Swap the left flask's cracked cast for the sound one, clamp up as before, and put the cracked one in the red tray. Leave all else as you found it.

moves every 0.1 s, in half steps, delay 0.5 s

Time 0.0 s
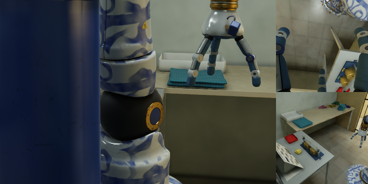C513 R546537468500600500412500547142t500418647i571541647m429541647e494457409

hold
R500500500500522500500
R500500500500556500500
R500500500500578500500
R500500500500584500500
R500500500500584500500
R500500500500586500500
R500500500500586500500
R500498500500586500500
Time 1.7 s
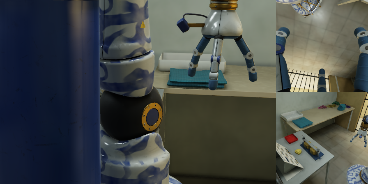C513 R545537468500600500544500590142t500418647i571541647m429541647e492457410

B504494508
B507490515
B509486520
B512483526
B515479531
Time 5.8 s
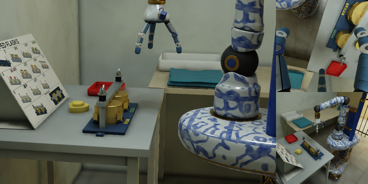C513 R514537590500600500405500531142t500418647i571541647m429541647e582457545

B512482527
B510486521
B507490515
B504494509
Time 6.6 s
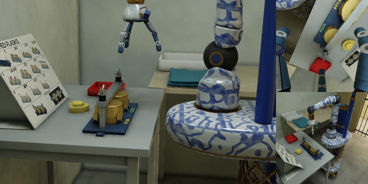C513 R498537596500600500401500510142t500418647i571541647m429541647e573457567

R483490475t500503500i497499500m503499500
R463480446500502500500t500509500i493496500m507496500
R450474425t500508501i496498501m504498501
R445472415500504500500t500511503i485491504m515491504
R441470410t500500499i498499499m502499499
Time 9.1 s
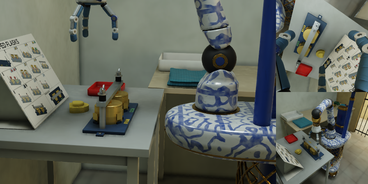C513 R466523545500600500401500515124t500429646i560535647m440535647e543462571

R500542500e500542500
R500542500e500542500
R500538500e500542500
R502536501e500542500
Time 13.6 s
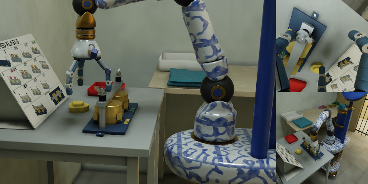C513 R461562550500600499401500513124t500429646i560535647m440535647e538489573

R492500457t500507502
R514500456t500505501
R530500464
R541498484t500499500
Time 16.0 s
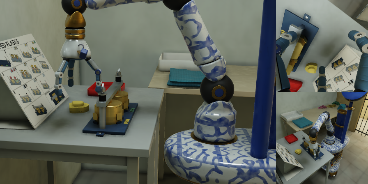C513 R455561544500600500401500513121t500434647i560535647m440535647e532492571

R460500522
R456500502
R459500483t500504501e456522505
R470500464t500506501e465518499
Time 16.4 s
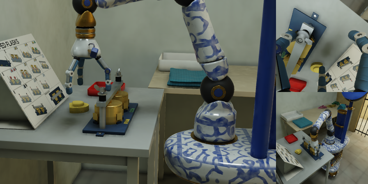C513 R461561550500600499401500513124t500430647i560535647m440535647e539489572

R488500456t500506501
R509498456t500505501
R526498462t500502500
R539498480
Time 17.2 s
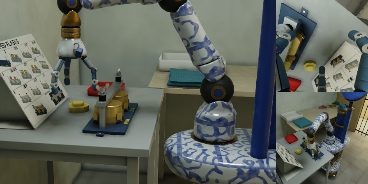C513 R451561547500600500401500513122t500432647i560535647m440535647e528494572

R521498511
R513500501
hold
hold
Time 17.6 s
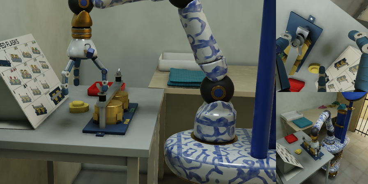C513 R460561546500600500401500513123t500431647i560535647m440535647e538489572

hold
R503498499500502500500t500506500i496498500m504498500
R508500498t500512500i491495500m509495500
R511500498500504500500t500512500i490494500m510494500
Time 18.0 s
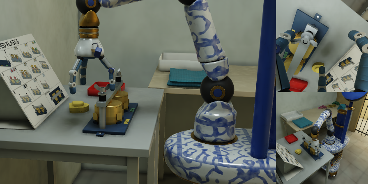C513 R464561549500600500401500513124t500430647i560535647m440535647e541488572

R513500499500506500500t500508500i490494500m510494500
R513500499t500504500i490494500m510494500
R513500499500504500500t500503500i490494500m510494500
R513500499500506500500t500505500i490494500m510494500
R513500499500506500500t500507500i490494500m510494500
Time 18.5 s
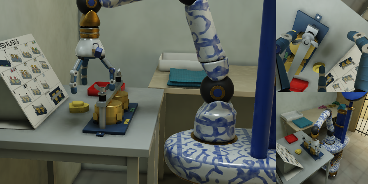C513 R465561549500600500401500514114t500436647i557533647m443533647e542488572

R513500499500504500500t500509500i490494500m510494500
R513500499500504500500t500509500i489494500m511494500
R514500497500506500500t500512500i495497500m505497500
R514500497t500512500i495497500m505497500
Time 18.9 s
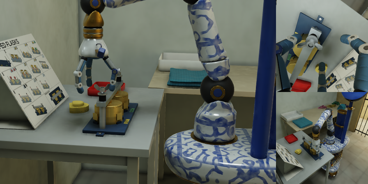C513 R467561548500600500401500517089t500444647i544525647m456526647e544487572

R511500498499504497500t500512500
R510500499499504497500t500506498i489494497m511494497
R508500498500504500500t500502500i499499500m501499500
R508498498t500501500
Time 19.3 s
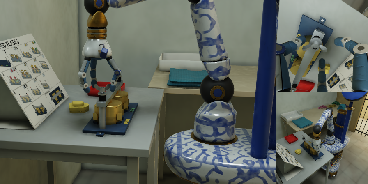C513 R470561548499600500402499521064t500454647i532518647m468519647e547487571

R506500499500502500500
R502500501
Rt500501500
hold
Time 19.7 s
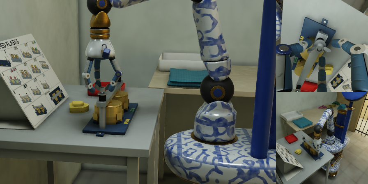C513 R473561547500600500403501525042t500468646i524514646m476514646e549486571

hold
Rt500505500i494497500m505497500
R500502500500502500500t500510500i490494500m510494500
Rt500512500i489494500m511494500
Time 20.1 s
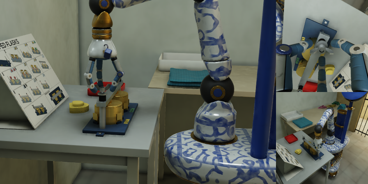C513 R474561547500600500403500526046t500468646i527515647m473515647e550486571

R502500501t500512500i490494499m511494499
Rt500505500i494497499m506497499
Rt500502500i498499499m502499499
Rt500502499i495498498m505497498
Rt500506497i492496496m509495496
hold
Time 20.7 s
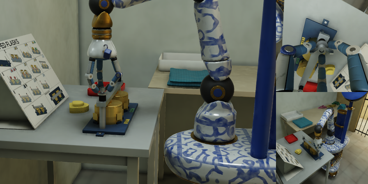C513 R474562547500600500404500527028t500478646i519511647m481511647e550486571

Ri492496497
Rt500505498i492497497m508495496
hold
hold
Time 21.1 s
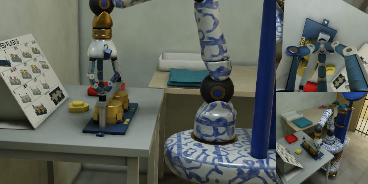C513 R474562547500600500404500527017t500483647i514508646m485508647e550486571

R500474500
R503450495
R516446472500496500500
R530462450500494500500
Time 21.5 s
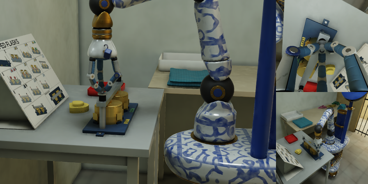C513 R474562547500600500404500527015t500485646i513507646m486508646e550486571

R535508442500492500500
R534554443500494500500
R530582450500494500500
R527588458498494499500
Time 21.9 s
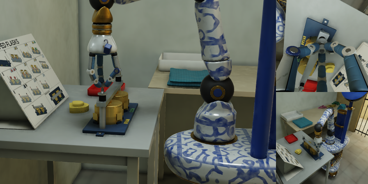C513 R474557547500600500404500527014t500485646i513507646m486508646e551486570

R523590465498496499500
R518594471500496500500
R514594478
R510588485
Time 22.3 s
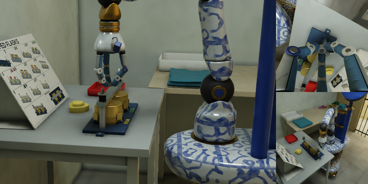C513 R481557536500600500402500522014t500485646i513507646m486508646e554485569

R505568492
R504548498
R502530501
R500518500
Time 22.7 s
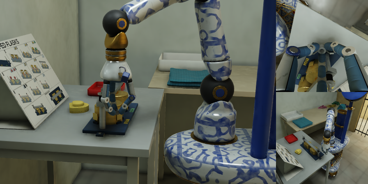C513 R486577528500600501402500519014t500485646i513507646m486507646e550486567

Ri492498496
hold
hold
Rt500502499i496499499m504498498
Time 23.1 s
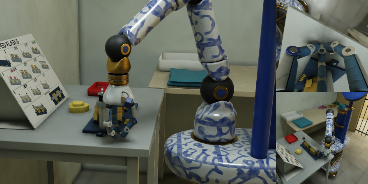C513 R487592526500600501402500518014t500485646i513507646m486507646e543488566

Rt500499500i500500501m501500500
Ri501500500m499500500
Rt500498500i502501500m499501500
Rt500498500m498501500
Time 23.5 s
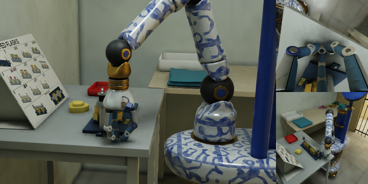C513 R487595526500600500402500518014t500485646i513507646m486507646e542488566

Rt500497500i502502500m497502500
Rt500492500i509506500m492505500
Rt500491500i509506500m489507500
Rm493505500
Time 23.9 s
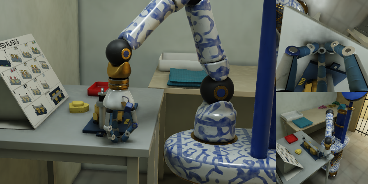C513 R487594526500600500402500518016t500483646i514507647m485508647e542488566

Rm497502500
hold
hold
R500486500
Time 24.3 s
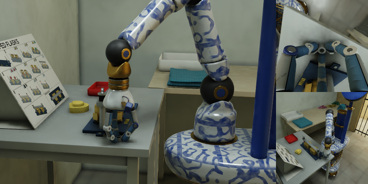C513 R487595526500600500402500518029t500477646i519510646m480511646e542488566

R500460500
R499432502
R498410503
R496398507500498500500
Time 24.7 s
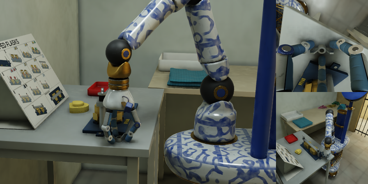C513 R487595526500600500402500518039t500473646i524513646m475514646e542488566

R492394512
R487396520
R483400527500498500500
R475406539
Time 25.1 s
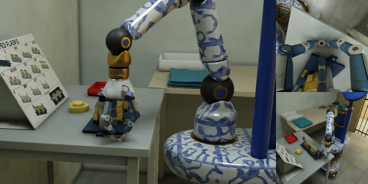C513 R487584526500600500402500518040t500472646i524513646m475514646e547487567

R467416555502496501500
R460448567502496504500
R457488575502496504500
R465534563502496504500
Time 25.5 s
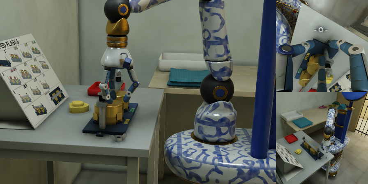C513 R485562529499600500401499517040t500472646i524513646m475514646e555485568

R480574535
R495586511
R499576502
R500554500
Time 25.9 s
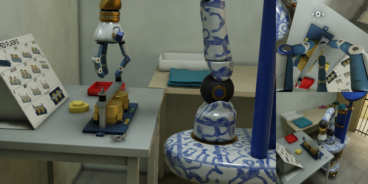C513 R478548541497600500401497514040t500472646i524513646m475514646e556485569

R501532498
R503514499
R500504500
hold
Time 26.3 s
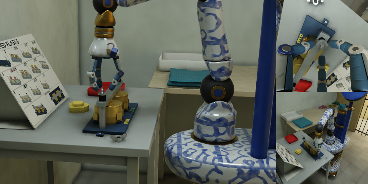C513 R474562547496600500401496513040t500472646i524513646m475514646e553485570

R500500500
hold
Rt500504500i496498500m504498500
R499502502t500510500i491495500m509495500
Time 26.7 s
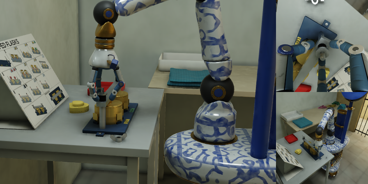C513 R474569547496600500401496513040t500472646i524513646m475514646e552486570

Rt500506500i495498500m505497500
Rt500503499i495497498m505497498
Rt500501500i499499500m501499500
Rt500503501i497498501m503498501
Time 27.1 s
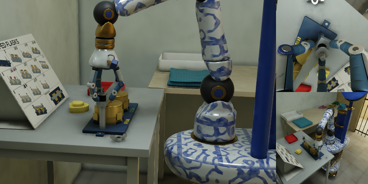C513 R474569547495600500401495513040t500473646i524513646m475514646e552486570

Ri498499501
Rt500501500i499500500m501499500
Rt500505498i493496497m507496497
hold
Rt500504499i495497498m505498498
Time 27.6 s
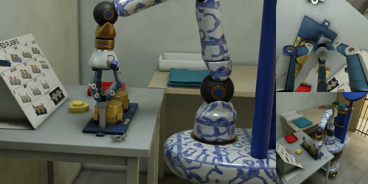C513 R474569547496600500401496513024t500480646i517509646m482510646e551486570

Ri495497498m505498498
Rt500504499
Rt500504498m505497498
hold
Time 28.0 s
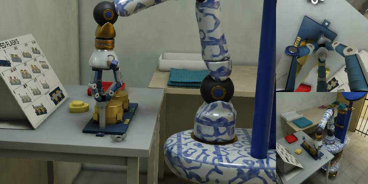C513 R474569547495600500401495513017t500483646i514508646m485508646e551486570

R500484500t500503498i495498498m504498498
R500456500t500503499
R498426499t500504499i494497498m505497498
R495404497t500505498i493496497m506496497
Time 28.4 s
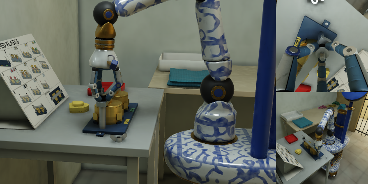C513 R474569547496600500401496513017t500483647i515508646m485508646e551486570

R486426481t500506497m507496496
R469480459499500497500t500505498i494496497m506497497
R459538450t500504498i495497497m505498498
R465580458
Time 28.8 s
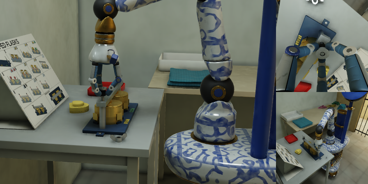C513 R474563547495600500401495513017t500483646i514508646m485508646e553485570

R477600466
R480608468i493496497m506497497e447518502
R479608470t500505498m507496497e443522499
R480606473i492495496
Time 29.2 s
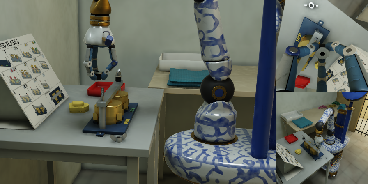C513 R470553542496600500401496513017t500484646i514508646m485508646e550486570

R485594476
R487574482
R494550491500498500500
R498530496
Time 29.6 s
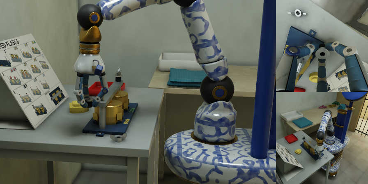C513 R464574534497600501401497513017t500484646i514508646m485508646e537490569

R500514500
R500504500499500502500
hold
hold
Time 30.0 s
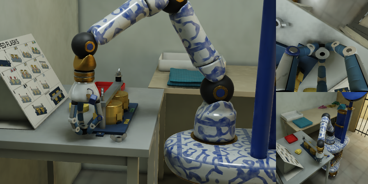C513 R461591530497600500401497513017t500484646i514508646m485508646e527495567

Rt500504499i495497498m505498498
Rt500501499i498499499m502499499
Rt500499500i501500500m499500500
Rt500499500i501501500m499501500
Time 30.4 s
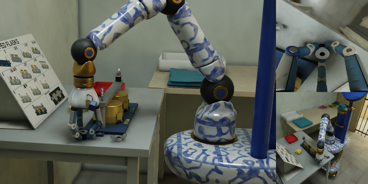C513 R460594530497600500401497513017t500484646i514508646m485508646e525496567

Rt500498500i501501500m498501500
Rt500497500i502501500m498501500
Rt500494500i505503500m495503500
Rt500492500i507504500m493504500
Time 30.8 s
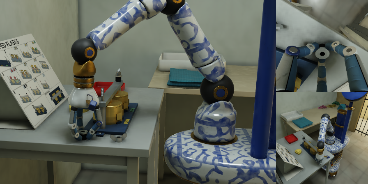C513 R460594530497600500401497513019t500483646i515508646m485508646e525496567

Ri506504500m494504500
hold
Ri502501500
hold
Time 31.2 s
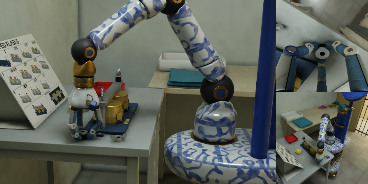C513 R460594530497600500401497513023t500480646i516509646m483509646e525496567

hold
hold
R502472501t500494500i505503500m495503500
R502442504t500488500i510506500m490506500
R501414513t500484500i514508500m486508500
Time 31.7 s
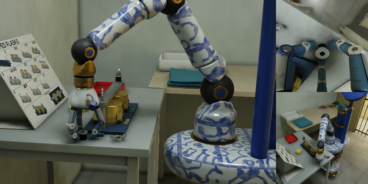C513 R460594530497600500401497513038t500473646i523514646m476513646e525496567

R502400523t500483500i516509500m485509500
R504394531t500483500i516509500m484509500
R507396538t500482500i516509500m484509500
R507402552t500482500i516509500m484509500
R511414564499502497500t500484500i515509500m486509500
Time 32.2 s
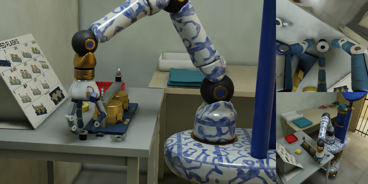C513 R461586530497600500401497512054t500465646i530517647m470517647e527494567

R515440583
R517466599t500495500
R519484607502500497500
R520494610
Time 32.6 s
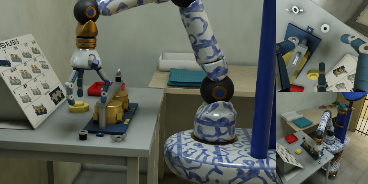C513 R462564537496600500401496512098t500442647i549528647m451528647e536490569

R521498611
R523500612501500498500
R523500609
R521500608
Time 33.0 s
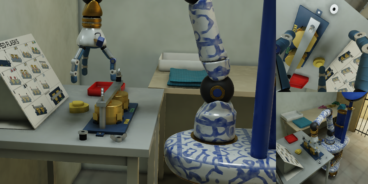C513 R465553555497600499401497513125t500429647i561535647m440535647e545487572

R520500610501500498500
R521500608
R521500608
R522500607501500498500
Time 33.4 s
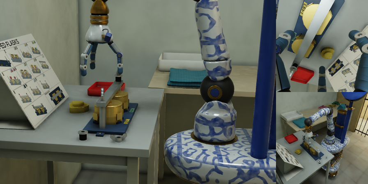C513 R469553579498600499401498513125t500429647i561535647m440535647e550486575

R518500595
R515500576
R508500543
R503500514
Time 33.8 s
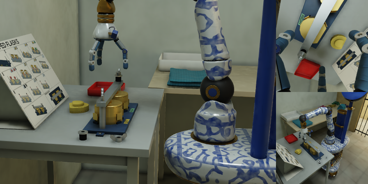C513 R473553602499600499401499512125t500429647i561535647m440535647e551486578

hold
hold
R469502497501500498500
R438506493
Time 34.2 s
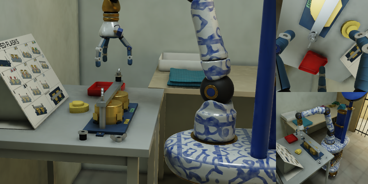C513 R476553620500600499401500512125t500429647i561535647m439535647e548487583

R420518491
R424528492
R451538495
R483542496
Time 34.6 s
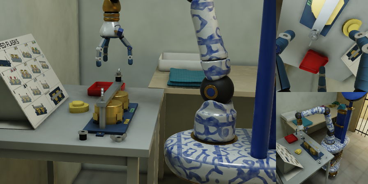C513 R476553621500600499401500512125t500429647i561535647m439535647e548487584

R515526488
R533510481
R543500489
R543498506
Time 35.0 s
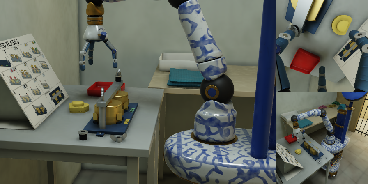C513 R460559619501600499401501512125t500429647i561535647m439535647e534493589

R536498525
R525498539t500496499
R504498545t500496499
R485500542t500496499
